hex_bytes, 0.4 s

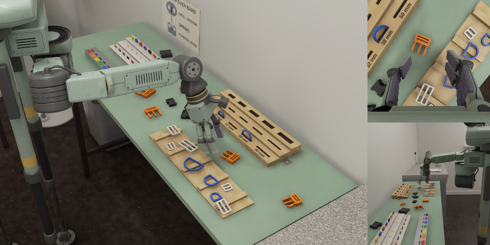R 95 830 1014, 35 93 -14, -37 0 -93, 70. Base. Camera 901, 0 60 80, 100 0 0

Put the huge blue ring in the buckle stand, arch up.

76A9057B96E15B9C126B3800800800
